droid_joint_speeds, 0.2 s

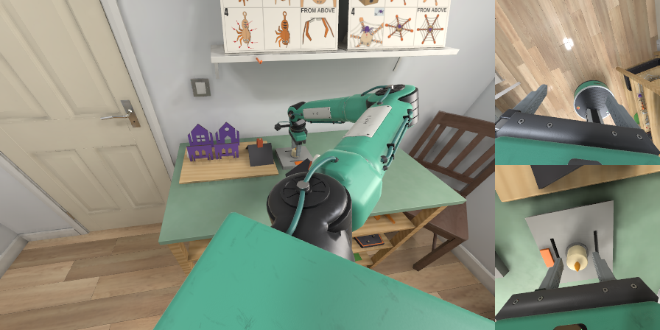R joints 71 111 -99 78 -84 68 -67, 196 -861 59, -10 -7 -99, 56 -83 0, 55. L joints 113 54 -100 94 -76 98 -140, 598 343 321, 0 0 -100, 0 -100 0, 110. Torso joints 641. Base. Head -64 41. Camera 90 -78 620, 33 -68 -66, -90 -44 0

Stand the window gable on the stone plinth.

[0.12, 0.09, 0.21, 0.07, -0.12, 0.31, 0.02, 0.50, 0.00, 0.00, 0.00, 0.00, 0.00, 0.00, 0.00, 0.00, 0.003, 0.000, 0.000, 0.00, 0.00, 0.00]
